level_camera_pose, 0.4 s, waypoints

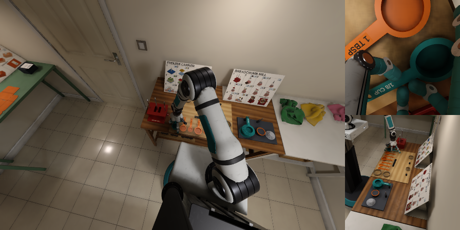R 34 937 434, 0 100 0, -98 0 18, 17, tips 0 -16 132, 100 -33 140, 10 13 132, -10 14 131, -104 -34 137. Base. Camera 963, 0 88 47, 100 0 0
R509734359500600500402500518017t500500500i500500500m500500500r500500500l500500500 B500500500

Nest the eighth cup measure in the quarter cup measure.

R512728358500600500402500520002t500502499i496502502m499498499r501497499l501501500
